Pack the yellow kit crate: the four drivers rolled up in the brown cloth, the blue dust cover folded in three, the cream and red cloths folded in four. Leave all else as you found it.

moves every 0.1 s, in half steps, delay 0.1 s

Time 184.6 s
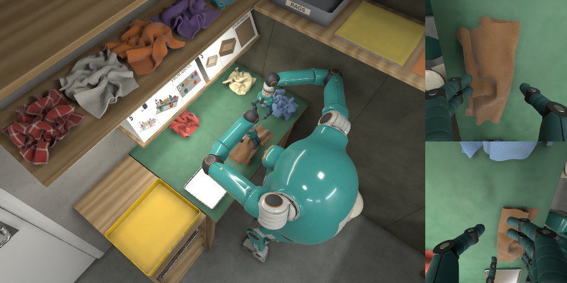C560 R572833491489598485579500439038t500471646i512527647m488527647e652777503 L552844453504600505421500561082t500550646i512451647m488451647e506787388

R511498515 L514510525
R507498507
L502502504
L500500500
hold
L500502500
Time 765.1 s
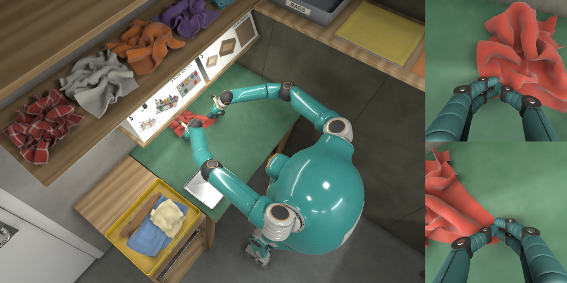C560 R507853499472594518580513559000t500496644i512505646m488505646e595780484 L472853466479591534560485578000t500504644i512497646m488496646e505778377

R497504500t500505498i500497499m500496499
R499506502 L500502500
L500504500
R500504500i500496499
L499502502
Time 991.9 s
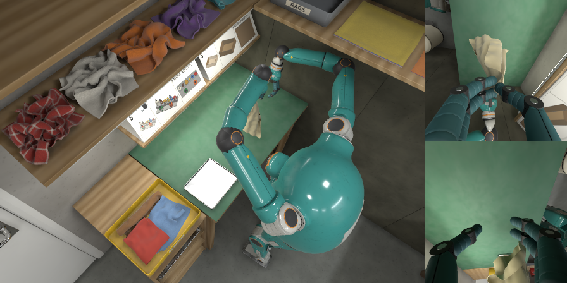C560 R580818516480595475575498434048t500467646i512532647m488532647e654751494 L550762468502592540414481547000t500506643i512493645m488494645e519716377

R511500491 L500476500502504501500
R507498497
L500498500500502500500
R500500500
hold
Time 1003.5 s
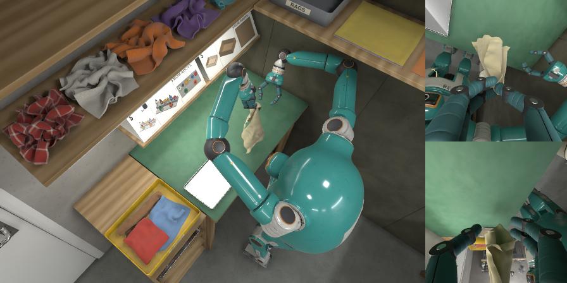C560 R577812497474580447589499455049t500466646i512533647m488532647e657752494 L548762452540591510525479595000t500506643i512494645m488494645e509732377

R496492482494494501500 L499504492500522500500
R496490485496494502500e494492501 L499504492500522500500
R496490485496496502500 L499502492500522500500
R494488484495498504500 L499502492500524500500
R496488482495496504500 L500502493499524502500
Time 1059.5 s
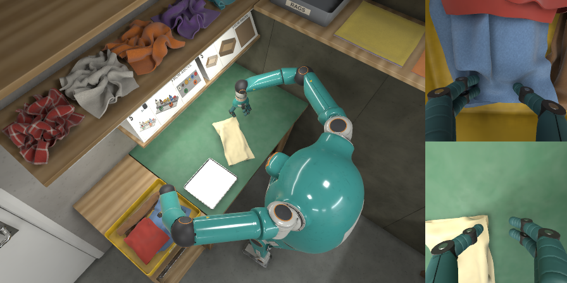C560 R545847500505600502595495529044t500469646i512530646m488530647e612763494 L460854359500600500421500562058t500539646i512463646m488464646e484746308

L505504494t500506499i500492500m500491500
L504504495t500502500
L505504496i500493500m500493500
L505504496t500499501
L505504496
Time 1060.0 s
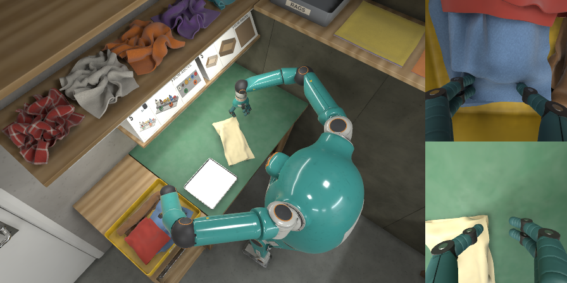C560 R545847500505600502595495529044t500469646i512530646m488530647e612763494 L461854358501600500421501562071t500544645i512456646m488456646e484746308

L502500497i500500501m500499500
L501496498t500499500i500502501m500502501
L501490498t500495499i500505500m500505500
L500482500t500493499i500506500m500506500
L500470500t500496500i500504500m500504500
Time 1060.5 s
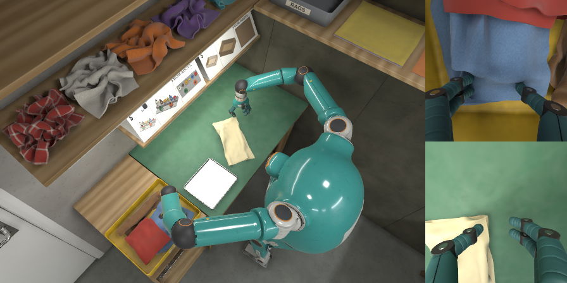C560 R545847500505600502595495529044t500469646i512530646m488530647e612763494 L462853358501600500421500562069t500542645i512455647m488455647e484745307

L500466500t500503500i500501500m500501500
L500476500t500507501i500498500m500498500
R500502500
hold
hold
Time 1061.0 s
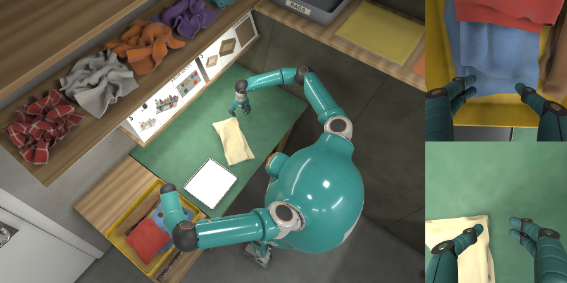C560 R545847500505600502595495529044t500469646i512530646m488530647e612763494 L462847358500600500421500562068t500543646i512458647m488458646e486742304

L498500496t500499500i500501500m500501500
L494498491t500497500i500504500m500504500
L492498484t500495499
L491500481500498500500t500497500i500503500
L491500479t500497500i500503500m500503500
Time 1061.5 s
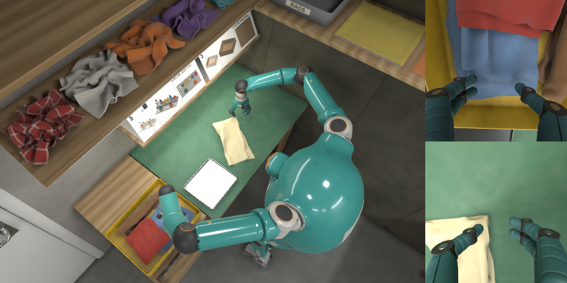C560 R545847500505600502595495529044t500469646i512530646m488530647e612763494 L460846355500600500421500562064t500541645i512460647m488460646e486742303

L491500479t500491499i500508499m500508499
L491500481t500495500i500505500m500505500
L493500483i500502500m500502500
L491500481t500492499i500507500m500507500
L491502479t500495500i500505500m500504500
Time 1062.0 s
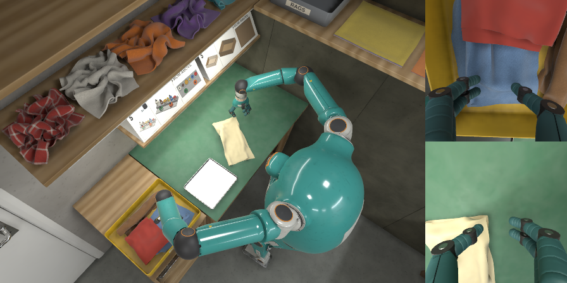C560 R545847500505600502595495529044t500469646i512530646m488530647e612763494 L458846350500600500421500561052t500535645i512465646m488465646e487742299

L489504477m500505500
L489504477t500499500m500501500
L492506480t500492498i500506499m500506499
L494510484t500496500i500505500m500504500
L495516489499500502500
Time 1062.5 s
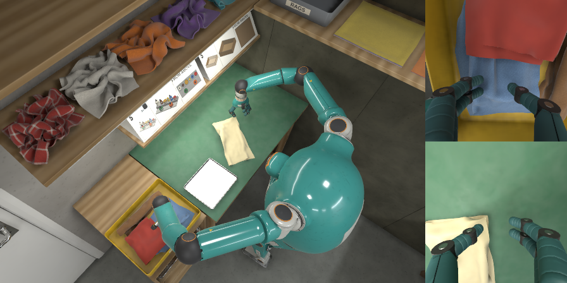C560 R545847500505600502595495529044t500469646i512530646m488530647e612763494 L456847344500600500421500561037t500526644i512472646m488472646e488743295

L497520493t500500502i500503501m500503501
L500518497t500498500i500502500m500502500
L501514498t500491498i500507499m500507499
L502508501t500497500i500502500m500501500
Lt500502500i500500501
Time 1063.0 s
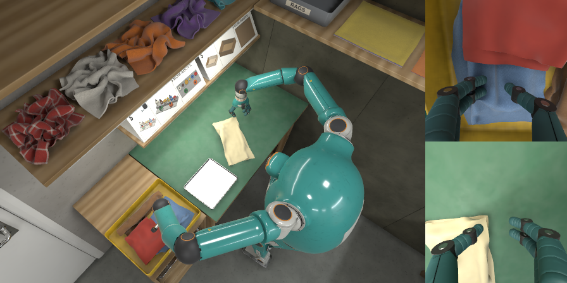C560 R545847500505600502595495529044t500469646i512530646m488530647e612763494 L455852343500600500421500561026t500521644i512478646m488477646e488745296

Li500498501m500499501
Lt500503501
hold
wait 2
L498498499
hold
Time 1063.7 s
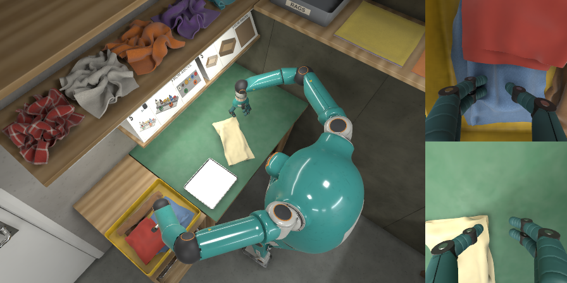C560 R545847500505600502595495529044t500469646i512530646m488530647e612763494 L455852343500600500421500561030t500524646i512477647m488477647e487745296

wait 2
L500502500
L500504500
L500506500
L500506500
L500506500
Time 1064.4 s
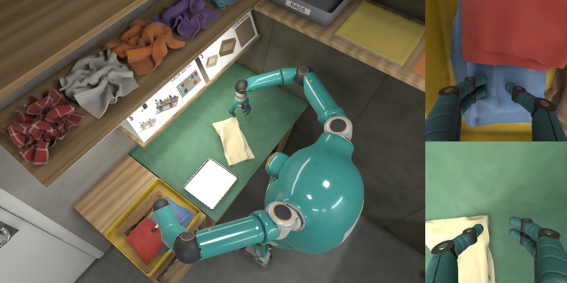C560 R545847500505600502595495529044t500469646i512530646m488530647e612763494 L455852343500600500421500561030t500524646i512477647m488477647e487745296

L500504500
L500504500
L500506500
hold
hold
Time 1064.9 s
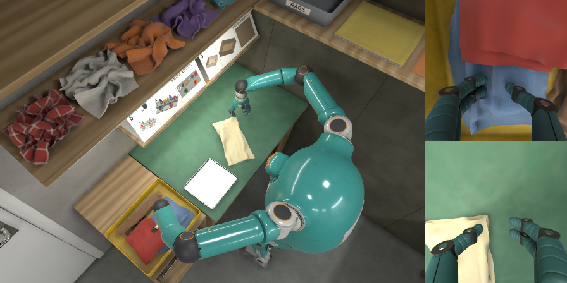C560 R545847500505600502595495529044t500469646i512530646m488530647e612763494 L455854343500600500421500561030t500524646i512477647m488477647e487746297

hold
Lt500502500i500497500m500498500
L503502500t500504500i500495500m500496500
L504502498t500505500i500494500m500494500
Lt500505500i500494500m500494500
L502502497t500506499i500493499m500493500
L502502497t500507499i500493499m500493500
L502502497t500506499i500493500m500493500
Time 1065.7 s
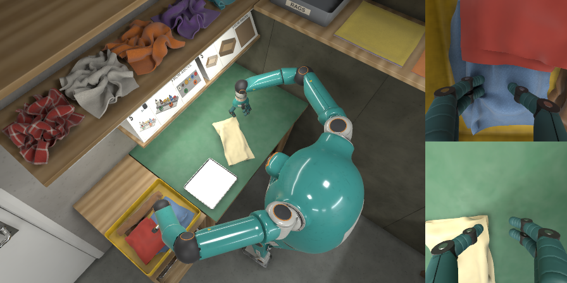C560 R545847500505600502595495529044t500469646i512530646m488530647e612763494 L456854343500600500421500561041t500530646i512472646m488472646e487746296

Lt500503500i500496500m500493500
L501498498t500500501i500500501
L501494498t500496500i500503500m500502500
L500488500t500489498i500508499m500510499
L499480502t500484496i500512498m500516498
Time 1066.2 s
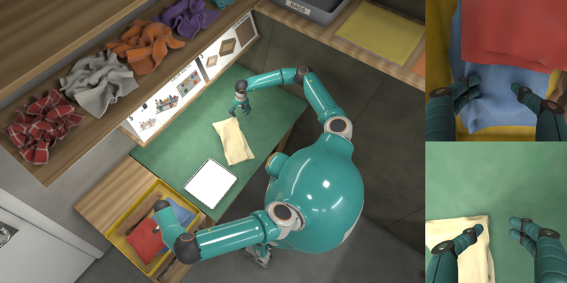C560 R545847500505600502595495529044t500469646i512530646m488530647e612763494 L456853342500600500421500561051t500534645i512467646m488465646e488746295

L500466503t500503501i500498501m500499501
L502456501m500494501
L501470498
L500490500
hold
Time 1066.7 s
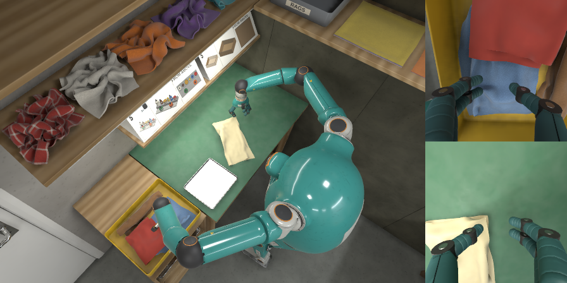C560 R545847500505600502595495529044t500469646i512530646m488530647e612763494 L456845342500600500421500561047t500532646i512468647m488469646e490742292

hold
R500496500500502500500 L500486500
R501494498499504502500t500499500 L502468501
R502490497499508504500 L504452505500502500500
R504488495499512504500 L509444511500504500500t500499500i500501500m500501500
